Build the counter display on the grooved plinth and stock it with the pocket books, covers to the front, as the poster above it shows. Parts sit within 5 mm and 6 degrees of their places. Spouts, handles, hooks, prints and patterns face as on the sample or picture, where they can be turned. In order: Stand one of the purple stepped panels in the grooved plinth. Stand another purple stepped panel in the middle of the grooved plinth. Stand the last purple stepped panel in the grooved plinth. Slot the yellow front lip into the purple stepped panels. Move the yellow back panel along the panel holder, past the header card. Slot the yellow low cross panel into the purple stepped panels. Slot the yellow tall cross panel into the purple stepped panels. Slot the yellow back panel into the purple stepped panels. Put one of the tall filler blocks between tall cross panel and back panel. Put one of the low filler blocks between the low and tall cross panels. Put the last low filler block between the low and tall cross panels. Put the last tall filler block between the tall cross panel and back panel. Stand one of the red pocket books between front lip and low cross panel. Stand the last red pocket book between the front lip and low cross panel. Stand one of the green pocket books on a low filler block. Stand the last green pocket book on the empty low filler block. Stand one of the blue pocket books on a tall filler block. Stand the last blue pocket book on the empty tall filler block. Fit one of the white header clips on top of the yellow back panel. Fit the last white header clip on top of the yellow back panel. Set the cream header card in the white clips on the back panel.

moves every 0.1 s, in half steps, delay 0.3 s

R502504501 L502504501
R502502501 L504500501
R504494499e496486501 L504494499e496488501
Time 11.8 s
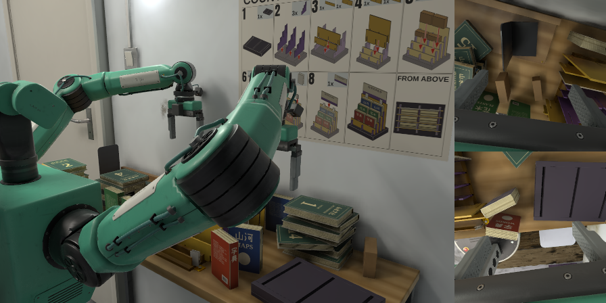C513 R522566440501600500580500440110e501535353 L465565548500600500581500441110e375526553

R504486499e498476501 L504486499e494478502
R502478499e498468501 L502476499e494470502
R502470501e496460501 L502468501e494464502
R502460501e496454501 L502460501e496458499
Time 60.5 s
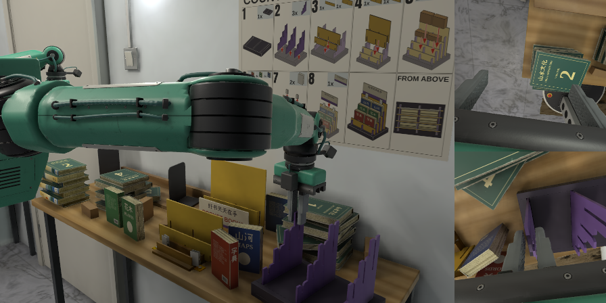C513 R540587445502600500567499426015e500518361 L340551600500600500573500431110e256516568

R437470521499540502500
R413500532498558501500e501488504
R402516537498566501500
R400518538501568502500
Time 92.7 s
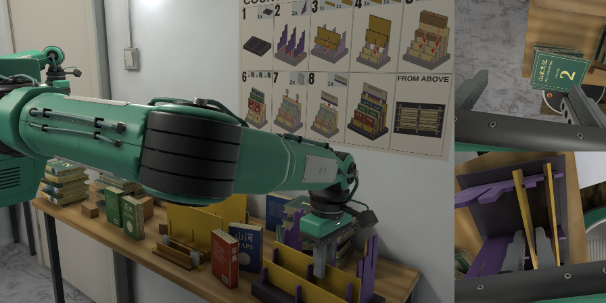C513 R547603414500600501426501432015e489525344 L340551600500600500573500431110e256516568

R487428512
R472422526500498500500
R449440547
R432468562498496501500
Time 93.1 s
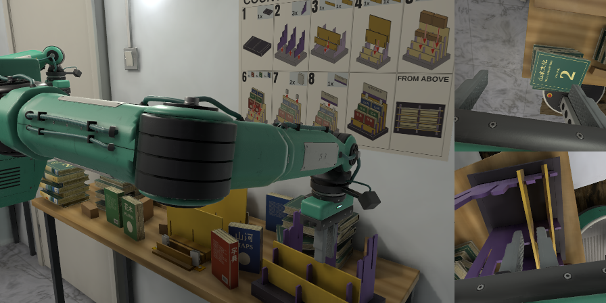C513 R547592414501600501426501432020e488524342 L340551600500600500573500431110e256516568

R424490571498494501500
R422502571501494502500
R422504571
R421504574501496502500e525490539
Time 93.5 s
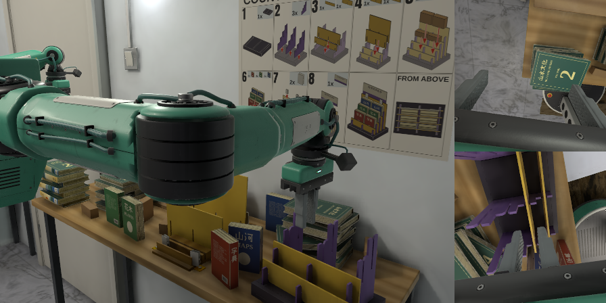C513 R537579424501600500427501431020e489524343 L340551600500600500573500431110e256516568

R420504572500494500500e527488545
R420504572500496500500e530488550
R422504571501496502500e533488559
R422504571501494502500
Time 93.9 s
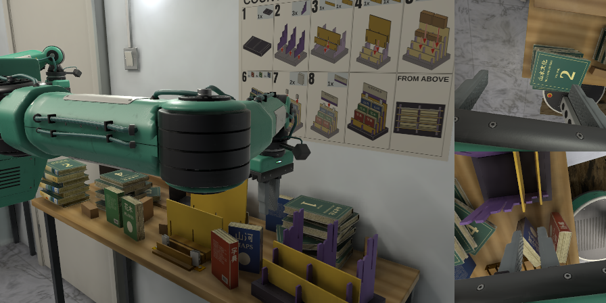C513 R518579442501600500431501428020e495522352 L340550600500600500573500431110e256516568

R422504571
R422504571500496500500
R422504571500494500500
R425510568e526492588
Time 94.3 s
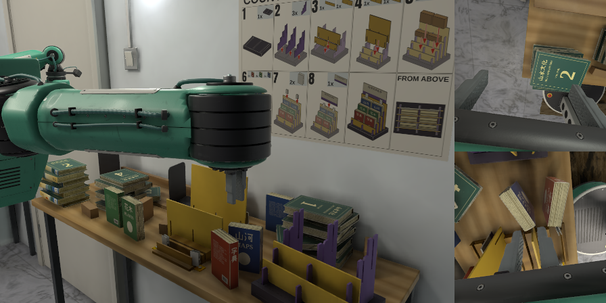C513 R502580456501600500433501426020e501520363 L340550600500600500573500431110e256516568

R445528548502498501500e516496566
R468542527502498501500
R486530510
R496512501
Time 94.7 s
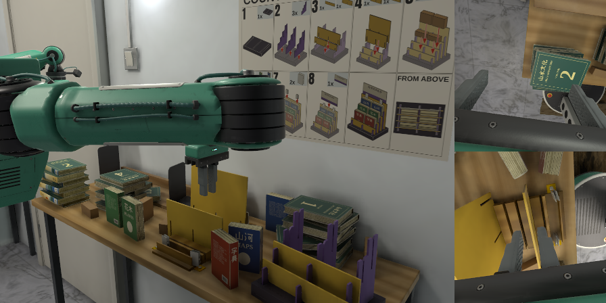C513 R485581472501600500435501424020e508518382 L340551600500600500573500431110e256516568

hold
hold
R498514499
R498528499
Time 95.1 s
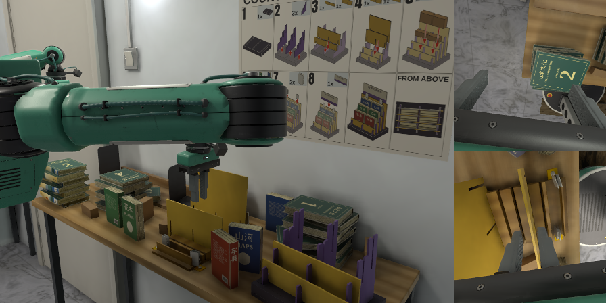C513 R481587476501600501436501423020e509520387 L340551600500600500573500431110e256516568

R499538498
R500540500
R499538498
R499534498
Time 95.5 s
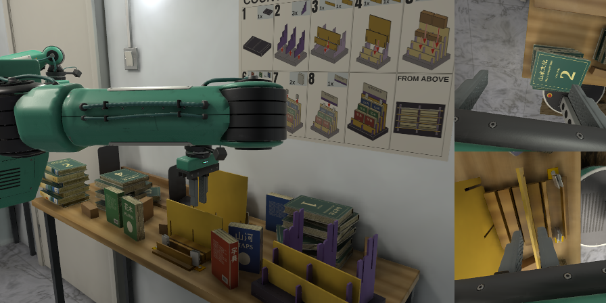C513 R481592476501600501436501423020e509522388 L340551600500600500573500431110e256517568

R499522498
R499510498
R498506499
R498506499
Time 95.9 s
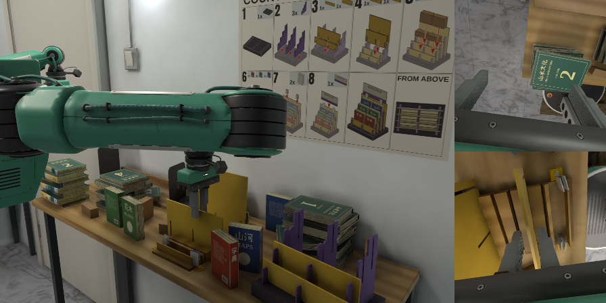C513 R481599476500600501436501423020e509524389 L340551600500600500573500431110e256517568

R499504498
hold
R499500498499500498480
hold
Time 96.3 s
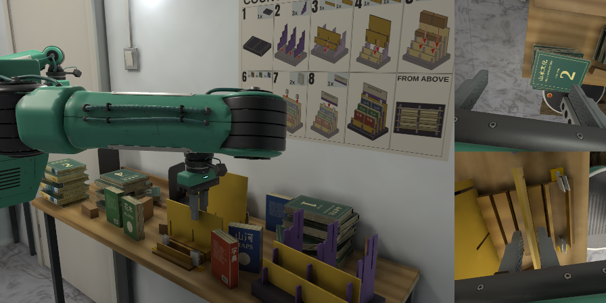C513 R481600476501600501436501423020e509525389 L340551600500600500573500431110e256517568

hold
R499502498
hold
hold
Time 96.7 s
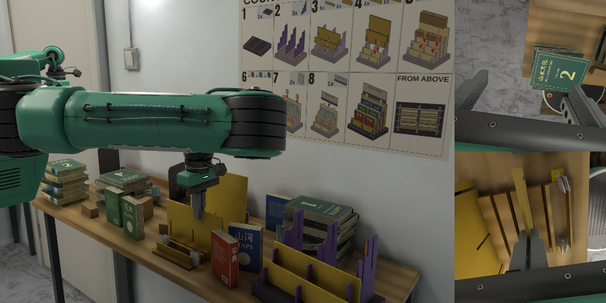C513 R481600476501600501436501423002e509525389 L340551600500600500573500431110e256517568

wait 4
R499486498
R499470498
R499460498
R499452498e498474494
R498432499e498466492
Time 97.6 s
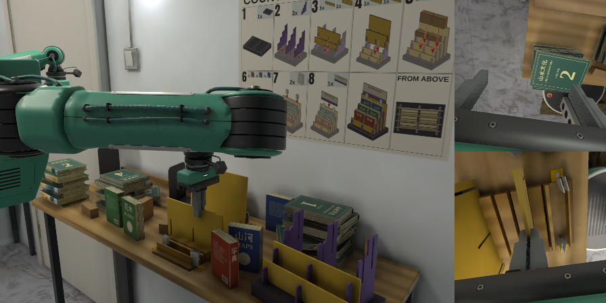C513 R481597476501600501436501423002e509525389 L340551600500600500573500431110e256517568

R499414498e497462488
R504404493
R515404486501500502500
R530414473
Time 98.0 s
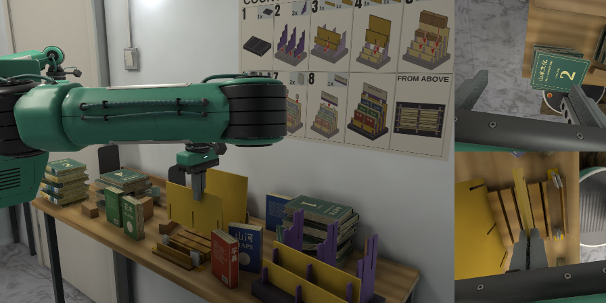C513 R481581476502600501436502423002e509518387 L340551600500600500573500431110e256517568

R546424463500502500500
R561444450500504500500
R572464443500504500500
R578484437499504498500e477506438
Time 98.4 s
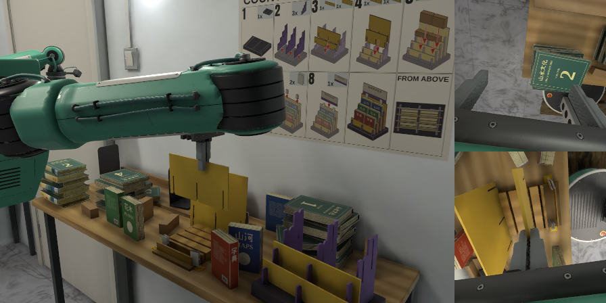C513 R486563472501600501436501423002e507513381 L340551600500600500573500431110e256516568

R580498437499504498500e476506442
R580504437500504500500
R580506437500506500500
R580508435499506498500
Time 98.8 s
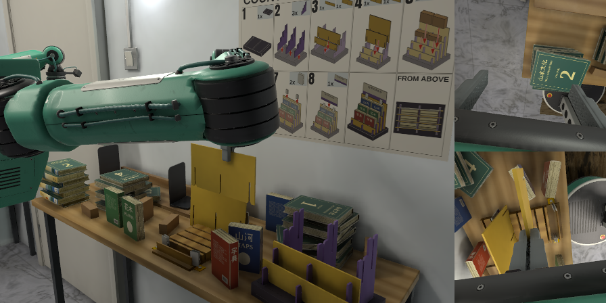C513 R502556459501600501433501425002e503514367 L340550600500600500573500431110e256516568

R580506435499504498500
R580506437499504498500
R580506437498504499500
R580506437498504499500
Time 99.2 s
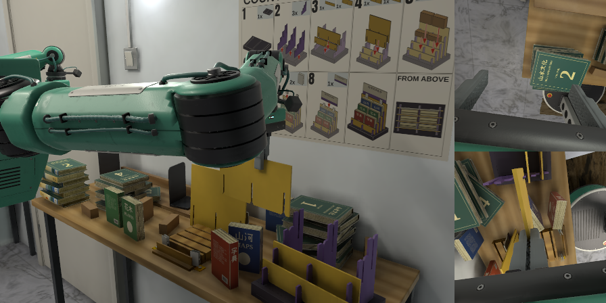C513 R521557445500600501431501428002e497517356 L340551600500600500573500431110e256516568

R580506437500506500500
R580508437
R575512440499504498500
R552530457
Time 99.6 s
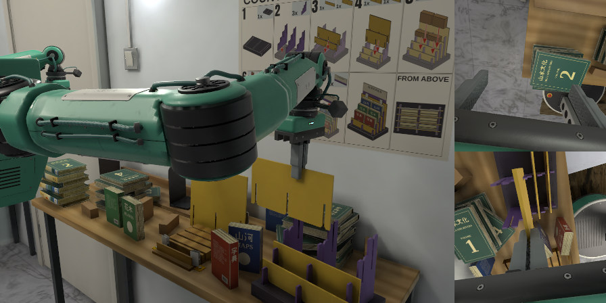C513 R539558431500600500428500430002e494520351 L340551600500600500573500431110e256516568

R529542476499502498500
R511530489
hold
hold
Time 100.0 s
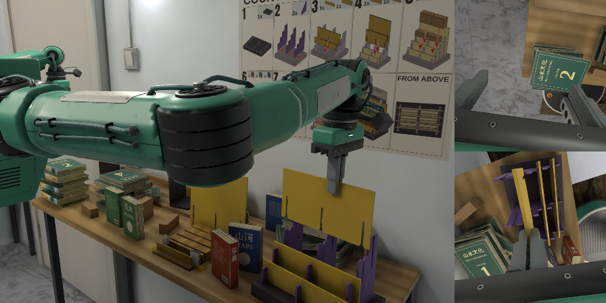C513 R553563420500600500426500432002e493521349 L340551600500600500573500431110e256516568

R498500501
hold
hold
hold
R498498501
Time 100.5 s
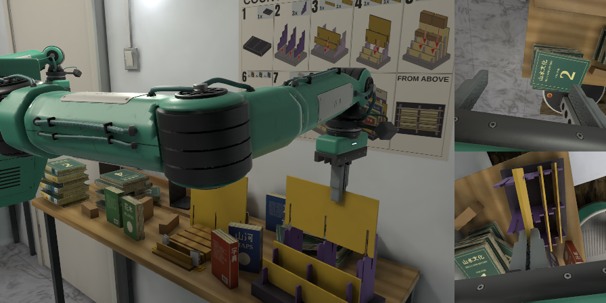C513 R554566420500600500426500433002e493521349 L340551600500600500573500431110e256516568

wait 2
R498502499
hold
R498510499
R497526497
R496540495
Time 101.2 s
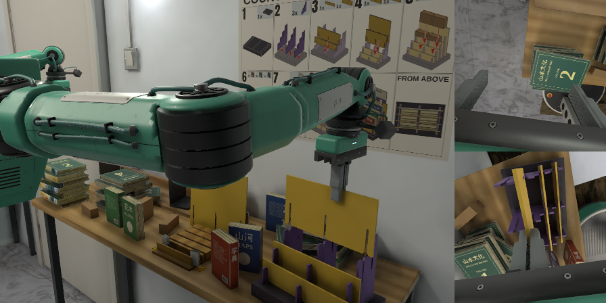C513 R554565420500600500426500433002e493521349 L340551600500600500573500431110e256516568

R497546497
R498548499
R498550499499500498500
R499544498
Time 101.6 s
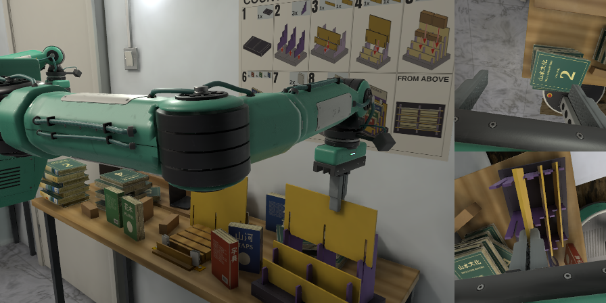C513 R554572420500600500426500433002e493522348 L340551600500600500573500431110e256516568

R499534498
R499522498
R498516499
R499512498
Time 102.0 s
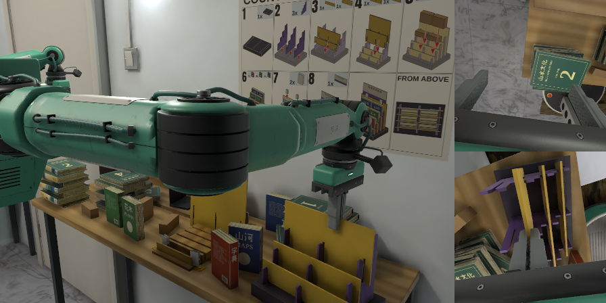C513 R554582420501600500426501433002e493523348 L340551600500600500573500431110e256516568

hold
hold
R501512496e501492502 Le502500499
R501524496
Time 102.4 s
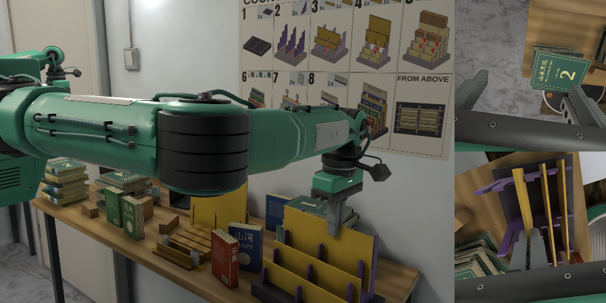C513 R553584420500600501426501433002e493524348 L340551600500600500573500431110e256516568

R501532496
R501538496
R500536494
R500532494
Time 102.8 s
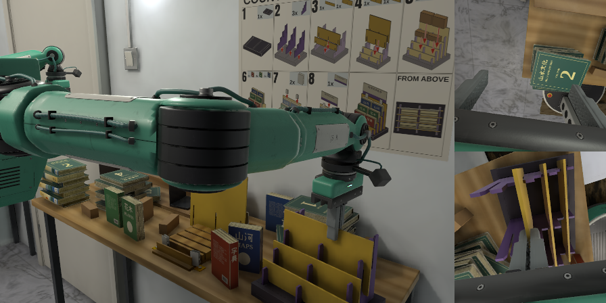C513 R553588420500600501426501433002e493523348 L340551600500600500573500431110e256516568

R500526494
R501518496
R501510496
hold
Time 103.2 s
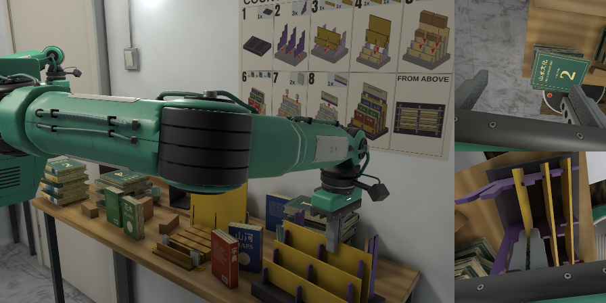C513 R553593420500600501426501433002e493524349 L340551600500600500573500431110e256516568

hold
R501512496
R501514496
hold
hold
R499510496
R499504498500500500513
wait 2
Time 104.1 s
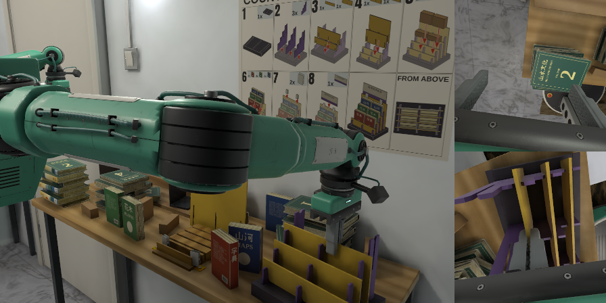C513 R553594420501600500426501433002e493524349 L340551600500600500573500431110e256516568

R498500499
hold
hold
R500482500
R500460500
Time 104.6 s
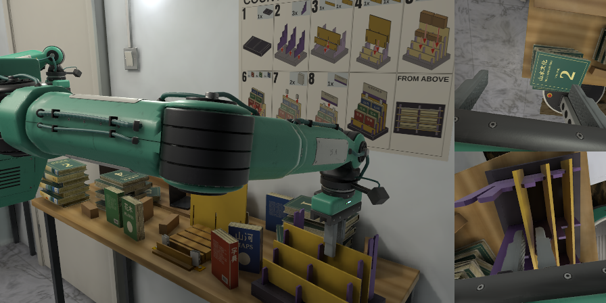C513 R553594420501600500426501433015e493524349 L340551600500600500573500431110e256516568

R498448501
R496442501500500500505
R489430511
R479420529500498500500
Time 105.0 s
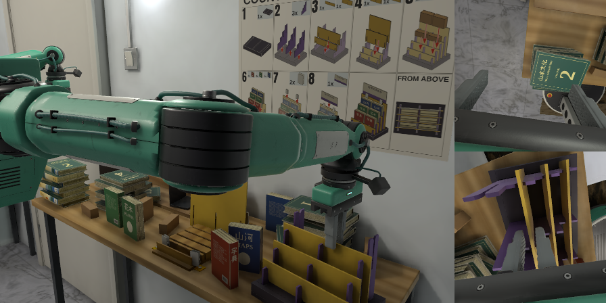C513 R554588420501600500426501433015e493523349 L340550600500600500573500431110e256516568

R462434550498496501500
R446454569499496502500
R441476578499496502500e520484536
R438488583499496502500e523482539
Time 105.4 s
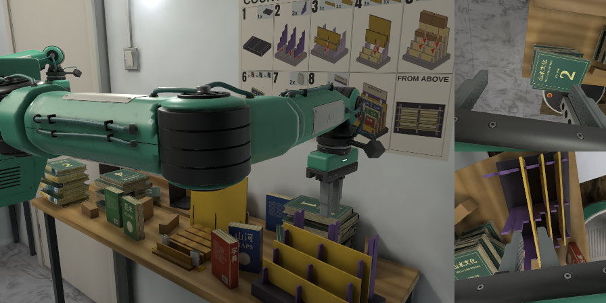C513 R550572424501600500427501432020e493522349 L340550600500600500573500431110e256516568

R436490584499496502500e525484545
R435492582499496502500
R437494581499496502500
R435494582499496502500
